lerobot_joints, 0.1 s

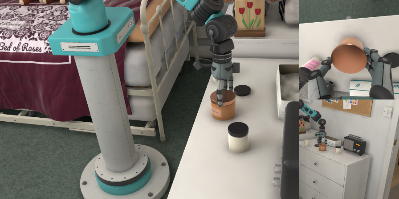R joints 21 68 63 11 45 -120, 597 -274 72, 0 -15 -99, 0 99 -15, 75, tips 0 -46 122, 19 39 123, 0 44 123, -19 40 123. Camera 802 -1330 825, -33 76 -56, 94 31 -14
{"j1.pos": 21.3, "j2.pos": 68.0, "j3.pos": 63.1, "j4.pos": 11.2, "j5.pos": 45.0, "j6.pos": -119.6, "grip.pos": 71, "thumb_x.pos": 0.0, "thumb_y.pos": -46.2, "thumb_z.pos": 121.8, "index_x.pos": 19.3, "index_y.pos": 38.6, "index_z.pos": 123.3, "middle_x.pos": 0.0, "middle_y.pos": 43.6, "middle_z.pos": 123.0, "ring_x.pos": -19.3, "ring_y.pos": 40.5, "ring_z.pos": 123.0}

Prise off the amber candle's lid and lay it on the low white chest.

{"j1.pos": 20.8, "j2.pos": 68.3, "j3.pos": 63.6, "j4.pos": 12.7, "j5.pos": 43.5, "j6.pos": -120.1, "grip.pos": 56, "thumb_x.pos": 0.0, "thumb_y.pos": -16.2, "thumb_z.pos": 118.8, "index_x.pos": 19.3, "index_y.pos": 23.8, "index_z.pos": 122.4, "middle_x.pos": 0.0, "middle_y.pos": 23.8, "middle_z.pos": 122.1, "ring_x.pos": -19.3, "ring_y.pos": 24.7, "ring_z.pos": 122.2}
